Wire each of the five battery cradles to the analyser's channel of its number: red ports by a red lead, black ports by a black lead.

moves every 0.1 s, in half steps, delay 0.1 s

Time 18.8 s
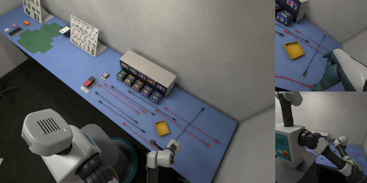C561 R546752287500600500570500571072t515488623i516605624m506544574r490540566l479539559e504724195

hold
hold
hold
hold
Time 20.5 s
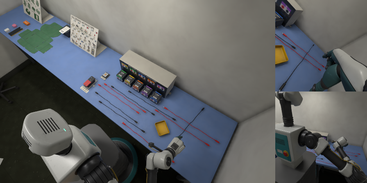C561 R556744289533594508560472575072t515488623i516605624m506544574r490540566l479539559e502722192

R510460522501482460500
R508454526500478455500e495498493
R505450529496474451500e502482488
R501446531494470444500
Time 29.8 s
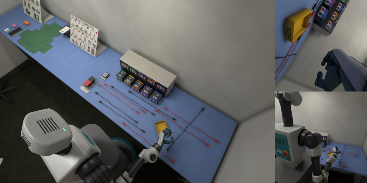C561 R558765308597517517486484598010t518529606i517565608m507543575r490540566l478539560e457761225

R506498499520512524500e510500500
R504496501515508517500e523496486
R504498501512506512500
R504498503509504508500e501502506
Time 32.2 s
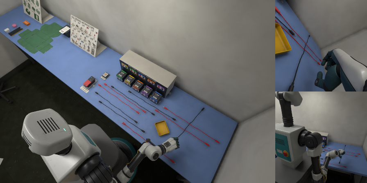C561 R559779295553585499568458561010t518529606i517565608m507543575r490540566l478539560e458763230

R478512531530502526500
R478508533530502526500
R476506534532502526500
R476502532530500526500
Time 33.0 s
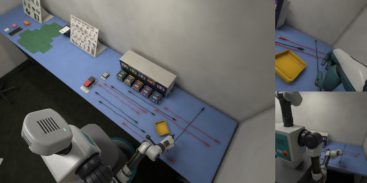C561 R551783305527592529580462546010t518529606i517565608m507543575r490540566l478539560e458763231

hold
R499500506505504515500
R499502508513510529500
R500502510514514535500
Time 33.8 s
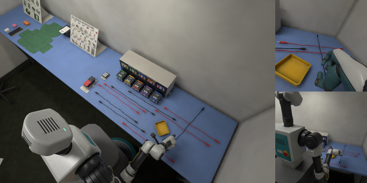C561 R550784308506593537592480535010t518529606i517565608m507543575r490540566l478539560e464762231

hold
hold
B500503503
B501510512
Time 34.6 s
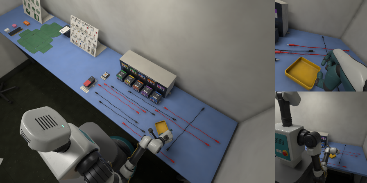C561 R543784321504593538589480540010t518529606i517565608m507543575r490540566l478539560e461762241

B504560568
B504565574
B504567577
B504568578
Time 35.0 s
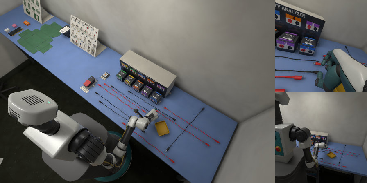C561 R510784368495593537578480559010t518529606i517565608m507543575r490540566l478539560e446762275

B504567577
B504565575
B504560568
B504553560
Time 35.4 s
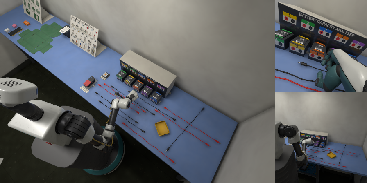C561 R473784402488593535565480573010t518529606i517565608m507543575r490540566l478539560e432762295

B504546552
B503534540
B502524528
B501512515
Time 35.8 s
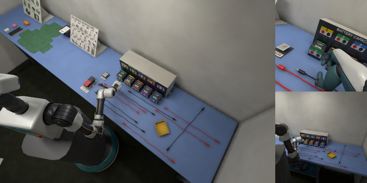C561 R437784425483593533552480583010t518529606i517565608m507543575r490540566l478539560e415762312

hold
hold
hold
hold
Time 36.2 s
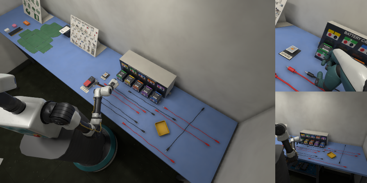C561 R435784426482593533551480584010t518529606i517565608m507543575r490540566l478539560e414762313

hold
hold
hold
hold
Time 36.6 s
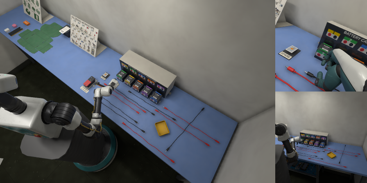C561 R435784426482593533551480584010t518529606i517565608m507543575r490540566l478539560e413762313

R500500502500500502500
R499508508496504510500
R497518516491510519500
R499532518485514526500
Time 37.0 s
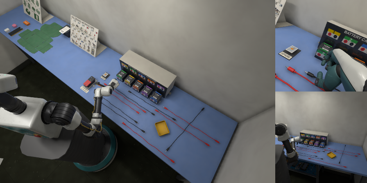C561 R435785427479592532553484583010t518529606i517565608m507543575r490540566l478539560e414762316

R500542514483514526500
R499542506487508518500
R498534502
R498516500
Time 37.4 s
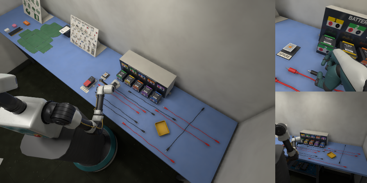C561 R434794429467591525561501579010t518529606i517565608m507543575r490540566l478539560e415762320

R498504500
hold
hold
hold
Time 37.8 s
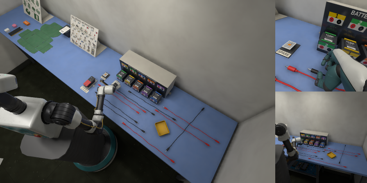C561 R434795429467591525561501579010t518529606i517565608m507543575r490540566l478539560e415762320

R486514502500498498500t499494501i499506500
R475530502
R478538500t499495500
R488532500500498500500
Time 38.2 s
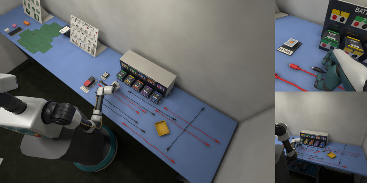C561 R431799429467591525560500580018t517524607i517570608m507543575r490540566l478539560e412763320

R496518499
hold
hold
R498498500t501505500i501495500
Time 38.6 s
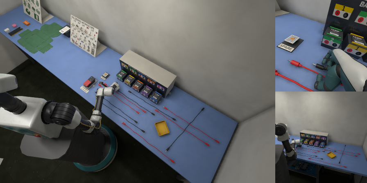C561 R431803429467591524559500581019t517523606i517571608m507543575r490540566l478539560e410763320

hold
Ri501495500
Ri500495500
Rt500501500i500495500
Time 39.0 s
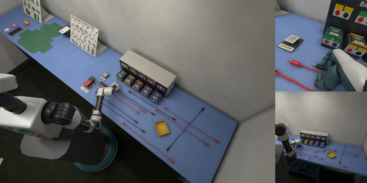C561 R431803429467591524559500580011t517528606i518565608m507543575r490540566l478539560e410763320

Rt500502500i500495500
Rt500503500i501494500
Rt500504500i501494500
Rt500504500i501494500
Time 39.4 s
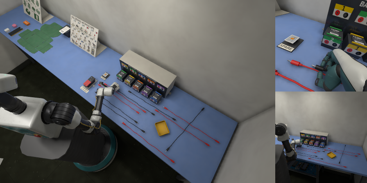C561 R431803429467591524559500580005t517531607i518558608m507543575r490540566l478539560e410763320

Rt500504500i501494500
Rt500502499i500499499
Rt501507496i501493495m500500498r500500499l501501499
Rt502514493i503486491m500500497r500500497l501500497
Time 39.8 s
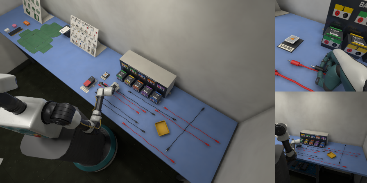C561 R431803429467591524559500580003t517532607i519556609m507543575r490540566l478539560e410763320

Rt502518490i504482489m500500497
R498494500500502500500m500500497r500500497l501500497
R500480500498508500500m500500497r500500497l501500497
R502462500496516501500m500500497r500500497
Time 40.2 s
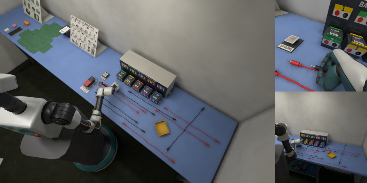C561 R431803429467591524560500580000t517534606i519555608m507543571r490540563l479539557e410763320

R510440500497526504500t502517490i504483489m500500497r500500497l500500498
R521424498499534504500m500500497r500500497l500500498
R534414490499546508500
R542418481498556510500m500500497r500501498l500501498
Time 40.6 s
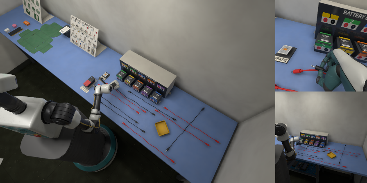C561 R435788428471591531578504563000t517534606i519555608m507544567r490540559l479539553e409763322

R543434475500564512500
R541456475500564514500
R539478476499564516500t502517490m500501498r500501499l500501499
R538494478499564516500
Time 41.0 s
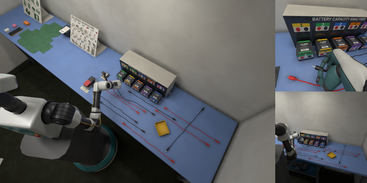C561 R445778424478588542596513523000t517534606i519555608m507544564r490541558l479540552e411762325

R538508482497566516500
R539520485498566514500m500501499r499501499l500501499
R541536487496566511500
R542548489494564509500
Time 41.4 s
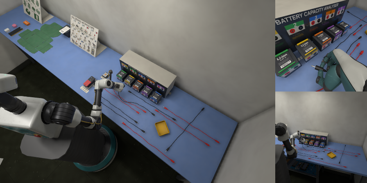C561 R454783420490587548594524477001t517534606i519555608m507545563r490542556l478541551e412762330

R539554495492558509500
R535556500493552505500
R526542513495540503500r500501499
R519526522498528502500
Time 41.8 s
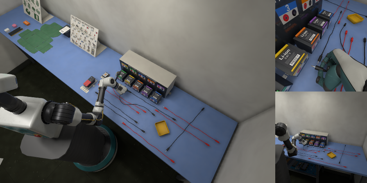C561 R462794421504589546578526443001t517534606i519555608m507545562r490542556l478542551e413760339

R511508516500514500500
hold
hold
hold
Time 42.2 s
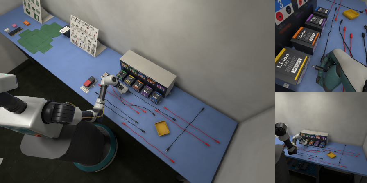C561 R464796423506589545574526438001t517534606i519555608m507545562r490543556l478542551e413758342

R498496500
R502498502
R507500505498498502500
R509500508495498503500
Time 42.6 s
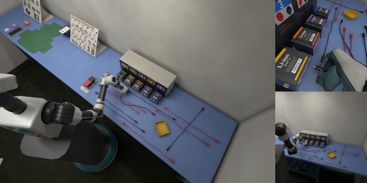C561 R464796423506589545575526439001t517534606i519555608m507545562r490543556l478542551e414758343

R508500510
R505498509
R505496507
R501496504
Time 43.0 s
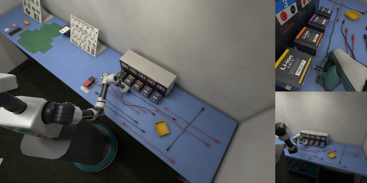C561 R466796425505590543575526439001t517534606i519555608m507545562r490543556l478542551e415757345

R500496502
hold
hold
hold
R498496502502500498500t503520488i505480486
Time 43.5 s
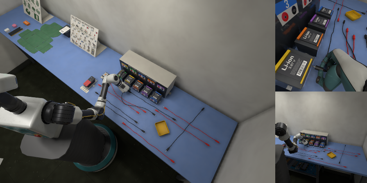C561 R466796426505590543575526439001t517534606i519555608m507545562r490543556l478542551e416757346

R497494504505500497500t503523485i505477483
R497494506505500497500i506477482
R501494506t504523485
R503494509
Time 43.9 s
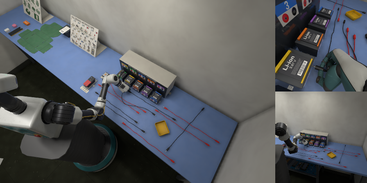C561 R466796426506589545575526439001t517535606i519555609m507545562r490543556l478542551e415757345

R504494511
R504494513
R505492515
R505492515
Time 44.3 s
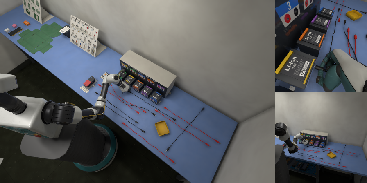C561 R467796428506589545575526439001t517535606i519555609m507545562r490543556l478542551e416756347

R507492517
R507492517
R507492519
R508490522
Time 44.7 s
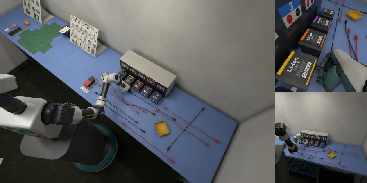C561 R468796428506589545575526439000t516535606i518556609m507545562r490543556l478542551e416755349

R510490524
hold
R506490521503500496500
R502492511509502493500
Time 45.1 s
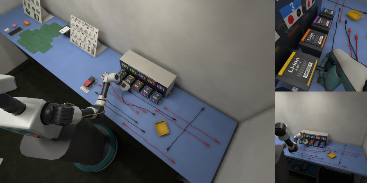C561 R469796429506589545575526438000t514535605i518556609m507545562r490543556l478542551e416755350

R498494500514502490500
R496494499510502492500
hold
hold
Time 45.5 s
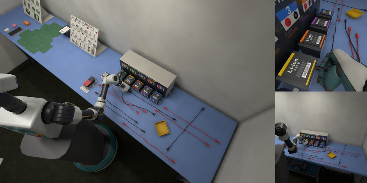C561 R468796429512586550574526438000t515535606i518556609m507545562r490543556l478542551e415757346

Rt504518489i505481486
Rt501506497i501492496
Rt500499500i500501500
Rt500496500i500503500
Rt500494501i499504499
